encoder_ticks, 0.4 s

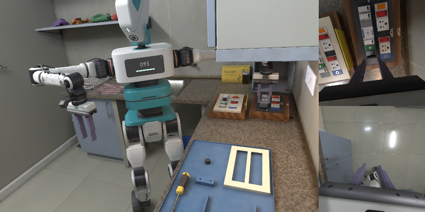R joints 106 63 -101 111 98 -91 -95, 420 -301 174, 0 0 -100, -61 -79 0, 46. L joints 105 121 -102 93 82 -92 -61, 175 671 96, 0 0 -100, 56 83 0, 44. Torso joints 383. Base. Camera 1340 -59 666, -92 8 -39, 14 98 -11
3253,2768,902,3314,3163,1017,964,46,3245,3419,893,3109,2985,1002,1358,44,383,0,0,2048

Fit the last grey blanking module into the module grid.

3253,2768,902,3314,3163,1017,964,46,3243,3420,876,3107,2985,1021,1357,34,383,0,0,2048
